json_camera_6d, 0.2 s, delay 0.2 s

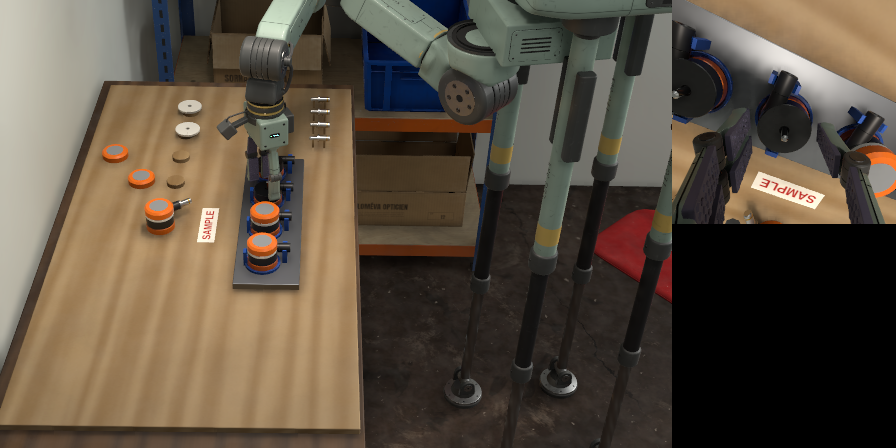R -124 -78 1831, -2 79 61, 41 56 -72, 58. Base. Camera 1932, 2 -79 -61
{"arm": {"position": [-0.124, -0.078, 1.831], "rotation": [0.911, -0.234, 0.340, 0.412, 0.563, -0.716], "gripper": 0.058}, "base": [0.000, 0.000, 0.000]}

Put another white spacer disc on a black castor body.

{"arm": {"position": [-0.152, -0.132, 1.839], "rotation": [0.750, -0.394, 0.531, 0.661, 0.468, -0.586], "gripper": 0.058}, "base": [0.000, 0.000, 0.000]}
